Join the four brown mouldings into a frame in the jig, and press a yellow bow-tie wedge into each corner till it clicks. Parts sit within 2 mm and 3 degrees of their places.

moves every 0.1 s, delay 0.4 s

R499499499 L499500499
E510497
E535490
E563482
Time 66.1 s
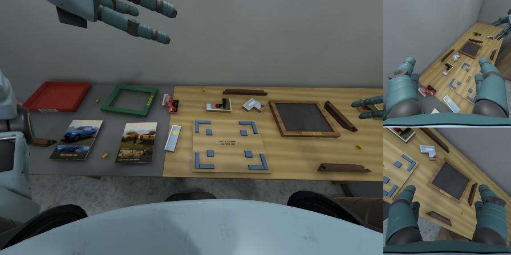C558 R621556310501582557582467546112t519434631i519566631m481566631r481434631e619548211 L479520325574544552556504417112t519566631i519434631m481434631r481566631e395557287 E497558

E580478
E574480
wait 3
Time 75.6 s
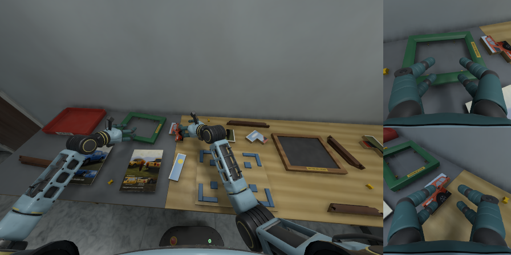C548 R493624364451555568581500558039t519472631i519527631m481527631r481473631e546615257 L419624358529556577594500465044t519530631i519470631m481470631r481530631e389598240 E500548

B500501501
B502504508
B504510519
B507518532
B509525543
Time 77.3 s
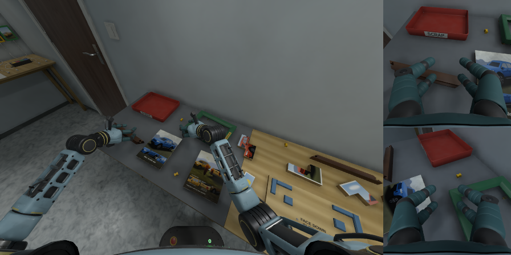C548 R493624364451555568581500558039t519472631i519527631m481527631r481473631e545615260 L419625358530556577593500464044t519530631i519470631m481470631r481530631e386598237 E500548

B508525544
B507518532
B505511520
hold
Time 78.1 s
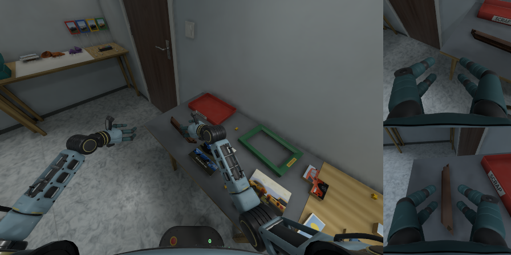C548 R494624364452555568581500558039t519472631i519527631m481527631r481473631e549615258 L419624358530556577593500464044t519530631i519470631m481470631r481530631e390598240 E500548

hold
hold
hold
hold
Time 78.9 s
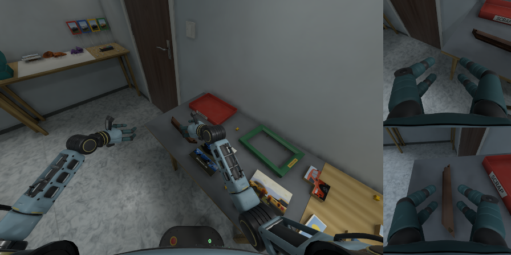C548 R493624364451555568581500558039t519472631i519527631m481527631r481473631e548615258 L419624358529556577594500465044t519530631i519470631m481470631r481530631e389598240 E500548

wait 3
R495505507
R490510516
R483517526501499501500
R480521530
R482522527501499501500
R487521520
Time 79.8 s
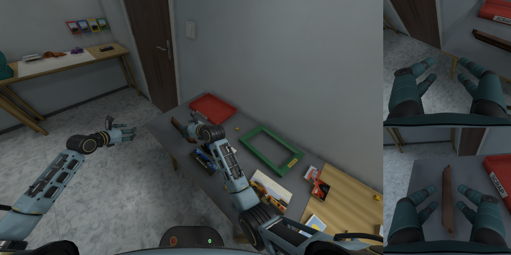C548 R492625365451555568581500558039t519472631i519527631m481527631r481473631e548615259 L419624358529556577594500465044t519530631i519470631m481470631r481530631e389598240 E500548

R492519511
R496518505
R499513502
hold
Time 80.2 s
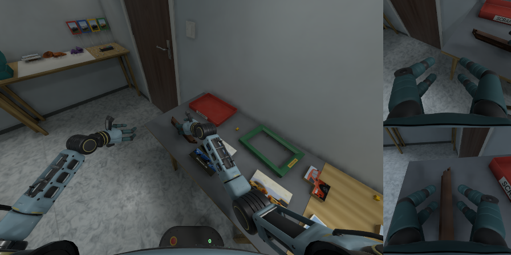C548 R485633376450554568581500559039t519472631i519527631m481527631r481473631e544609268 L419624358529556577594500465044t519530631i519470631m481470631r481530631e389598240 E500548

hold
Rt500505500i500495500m500495500r500505500
hold
Rt500505500i500495500m500495500
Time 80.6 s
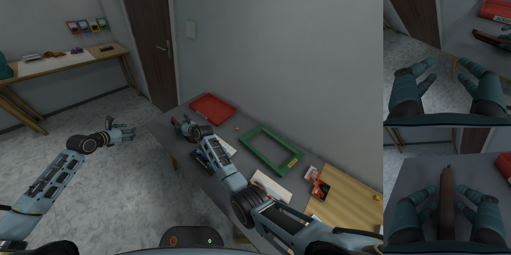C548 R484638377450554568581500559039t519472631i519527631m481527631r481473631e543608270 L419624358529556577594500465044t519530631i519470631m481470631r481530631e389598240 E500548

Rt500505500i500495500m500495500r500504500
Rt500505500i500495500m500495500r500504500
Rt500505500i500495500m500495500r500504500
Rt500505500i500495500m500495500r500504500
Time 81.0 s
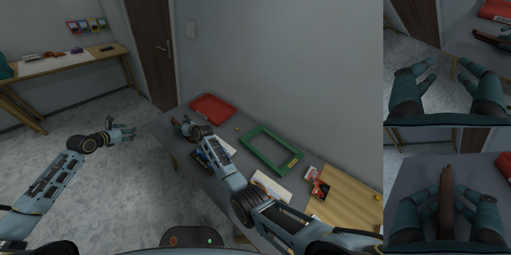C548 R484638377450554568581500559030t519477631i519523631m481523631r481477631e543608270 L419624358529556577594500465044t519530631i519470631m481470631r481530631e389598240 E500548

Rt500505500i500495500m500498500r500501500
Rt500505500i500495500m500500499r500499500
Rt500505500i500495500
Rt500505500i500495500
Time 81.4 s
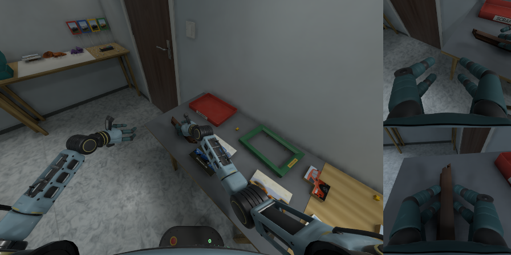C548 R484638377450554568581500559021t519482631i519519631m481519631r481480631e543608270 L419624358529556577594500465044t519530631i519470631m481470631r481530631e389598240 E500548

Rt500505500i500495500
Rt500505500i500495500m500501500
Rt500505500i500495500
Rt500505500i500495500
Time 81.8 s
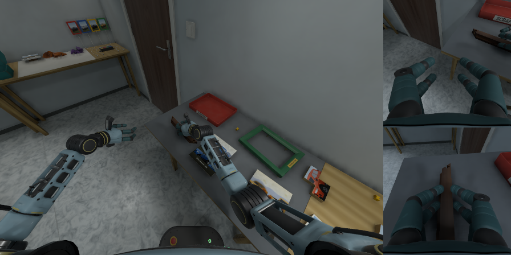C548 R484638377450554568581500559008t519488631i519512631m481519631r481479631e543608270 L419624358529556577594500465044t519530631i519470631m481470631r481530631e389598240 E500548

Rt500501499i500498499m500498500r500503499
Rt500505498i500492497m500492499r500509498
Rt500502500i500496500m500496501r500505500
Rt500501500i500498499m500499500r500501500
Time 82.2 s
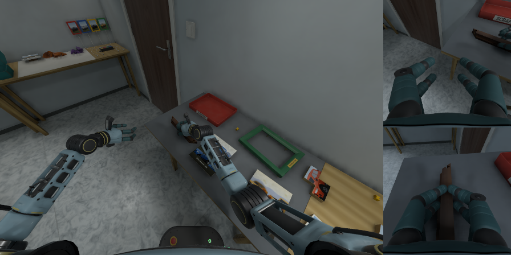C548 R484638377450554568581500559000t519493631i519508631m481520631r481479631e543608270 L419624358529556577594500465044t519530631i519470631m481470631r481530631e389598240 E500548

Rt500503499i500495498m500497499r500504499
Rt500503498m500496498
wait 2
R501489499
R501478498500499500500
R503464495
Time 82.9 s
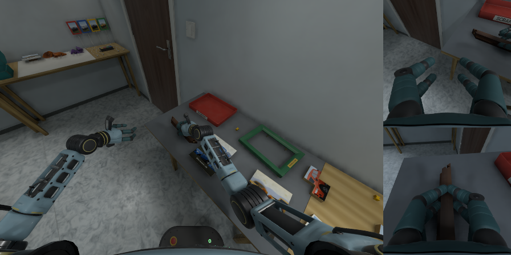C548 R484638377450554568581500559000t519494631i519507631m481518631r481480631e543608270 L419624358529556577594500465044t519530631i519470631m481470631r481530631e389598240 E500548

R507458490500497500500
R517466475500493500500
R527479459500489500500t500502499i500496498
R535492447500486500500e543521469
R536497444500484501500e546518467
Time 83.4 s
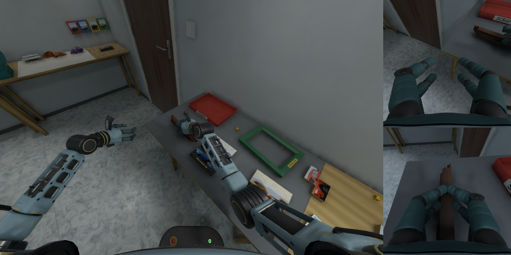C548 R484632377450554567580500560000t519494631i519507631m481518631r481480631e543608269 L419624358529556577593500465044t519530631i519470631m481470631r481530631e389598240 E500548

R533500448500485501500i500496498
R529501455500487500500
R523502465500490500500
R517501474500492500500
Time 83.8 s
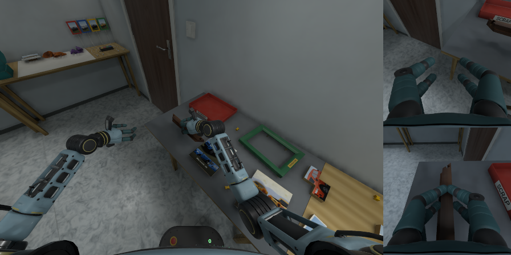C548 R492623366444554562574500567000t519494631i519507631m481518631r481480631e551613263 L419624358530556577593500464044t519530631i519470631m481470631r481530631e389598240 E500548

R511501484
hold
R502500497
R501500499500499500500
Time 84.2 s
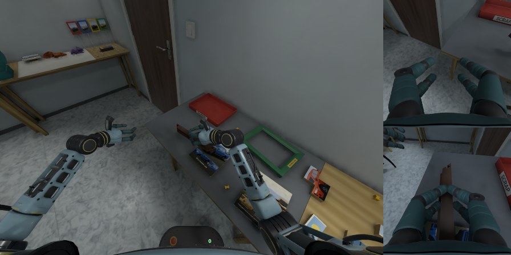C548 R501624350435554553563500578000t519494631i519507631m481518631r481480631e563617252 L418624358529556577593500464044t519530631i519470631m481470631r481530631e389598240 E500548

hold
Rt500502499
Ri500497498
B497496499
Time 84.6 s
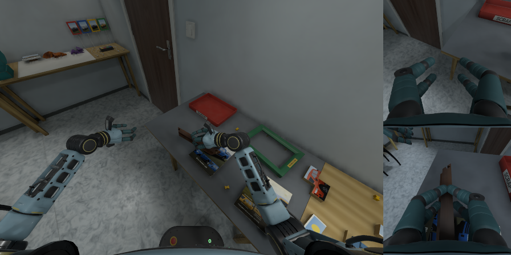C548 R504624346432554550560500580000t519494631i519507631m481518631r481480631e567618250 L418624358529556577593500465044t519530631i519470631m481470631r481530631e389598240 E500548

B491489498
B483481496
B475473494
R503498496 B469465492
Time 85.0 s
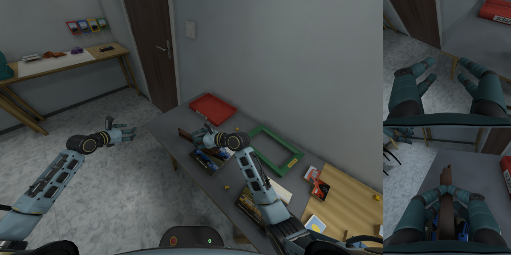C548 R504624346432554550559500581000t519494631i519507631m481518631r481480631e567618250 L418624358529556577594500465044t519530631i519470631m481470631r481530631e389598240 E500548

B464458491
B459454490
B456450489
B454448488
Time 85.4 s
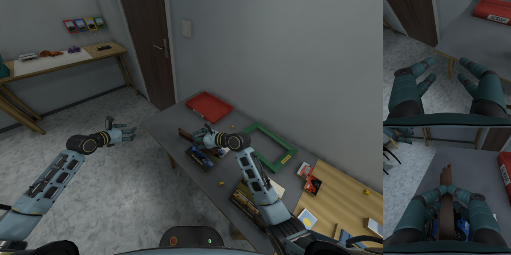C548 R504624345432554550559500581000t519494631i519507630m481518631r481480631e570618247 L419625358530556577593500464044t519530631i519470631m481470631r481530631e392598238 E500548

B453447488
B453448489
B455449489
B459453490
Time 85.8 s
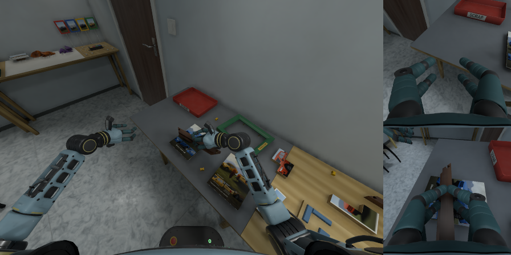C548 R504624346432554550559500581000t519494631i519507630m481518631r481480631e567618249 L419624358529556577593500464044t519530631i519470631m481470631r481530631e389598240 E500548

B463458490
B468464492
B474471494
B481479496
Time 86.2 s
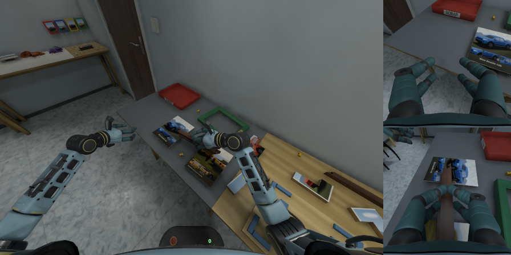C548 R504624346432554550559500581000t519494631i519507630m481518631r481480631e569618248 L418624359529556577594500465044t519530631i519470631m481470631r481530631e391598239 E500548

B489487497
B495494498
B496493498
B490487497
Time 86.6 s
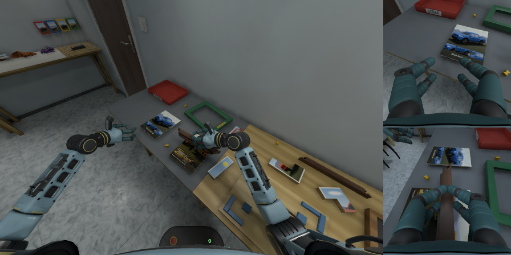C548 R503624346432554550559500581000t519494631i519507630m481518631r481480631e566618251 L418624359529556577594500465044t519530631i519470631m481470631r481530631e388598241 E500548

B483477496
B476468494
B471459492
B466453490
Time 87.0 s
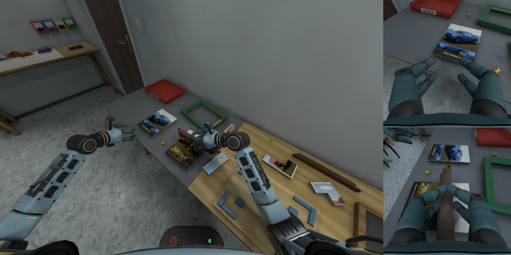C548 R504624346432554550559500581000t519494631i519507630m481518631r481480631e569618248 L419625358530556577594500465044t519530631i519470631m481470631r481530631e391598239 E500548

B463449489
B461446488
B459443488
B458442488
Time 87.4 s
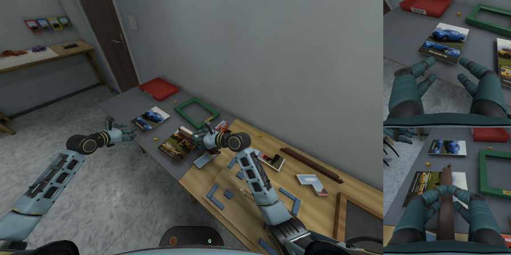C548 R504624345432554550559500581000t519494631i519507630m481518631r481480631e568618249 L419624358530556577593500464044t519530631i519470631m481470631r481530631e390598240 E500548

B459444489
B462447489
B465451490
B468456490
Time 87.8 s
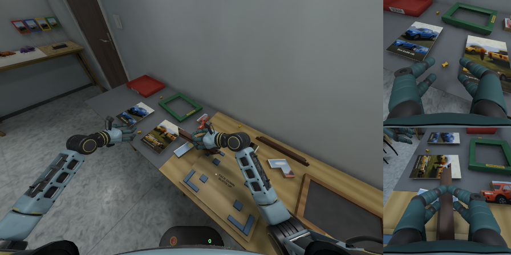C548 R504624346432554550559500581000t519494631i519507630m481518631r481480631e567618249 L419625358529556577593500465044t519530631i519470631m481470631r481530631e389598240 E500548

B473463492
B479471494
B486480496
B492489498
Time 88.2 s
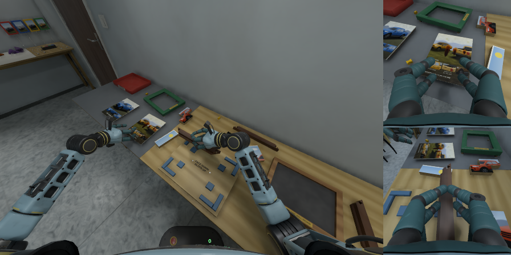C548 R504624346432554550559500581000t519494631i519507630m481518631r481480631e568618248 L418624359529556577594500465044t519530631i519470631m481470631r481530631e391598240 E500548

hold
hold
hold
hold
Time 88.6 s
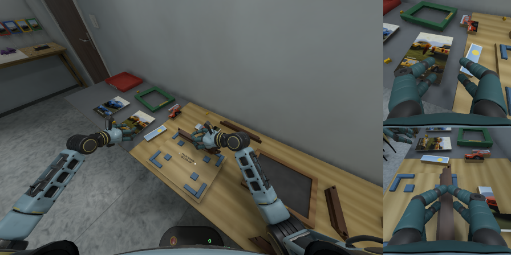C548 R503624346432553550559500581000t519494631i519507630m481518631r481480631e566618251 L418624359529556578594500465044t519530631i519470631m481470631r481530631e388598241 E500548

hold
hold
hold
hold
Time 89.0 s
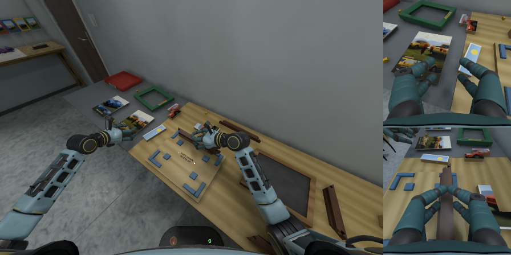C548 R504624346432554550559500581000t519494631i519507630m481518631r481480631e567618250 L419625358529556577594500465044t519530631i519470631m481470631r481530631e390598240 E500548

hold
hold
hold
hold
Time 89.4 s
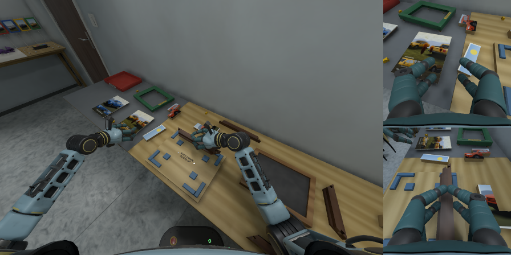C548 R504624346432554550559500581000t519494631i519507630m481518631r481480631e567618250 L418624358529556577594500465044t519530631i519470631m481470631r481530631e389598240 E500548

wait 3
R502506502500501500500
R502512505
R503514506
R502509504500501500500
R502504502
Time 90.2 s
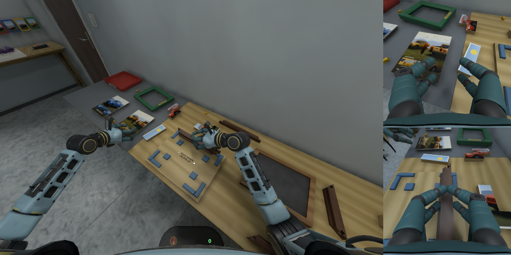C548 R504624346432554550559500581000t519494631i519507630m481518631r481480631e567618250 L418624358529556577594500465044t519530631i519470631m481470631r481530631e389598240 E500548

hold
hold
R501500499
hold
